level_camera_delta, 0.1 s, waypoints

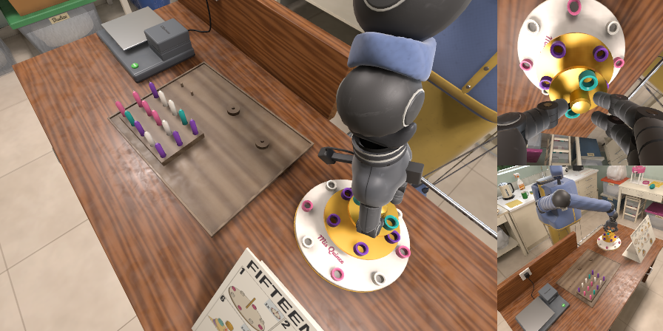R 237 424 160, 41 91 -10, 50 -13 86, 33, tips 0 -28 177, 15 27 178, -15 27 178. Camera 594, 0 86 50, 100 0 0

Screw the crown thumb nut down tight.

R500500500500500500498t500502500i500497500m500498500
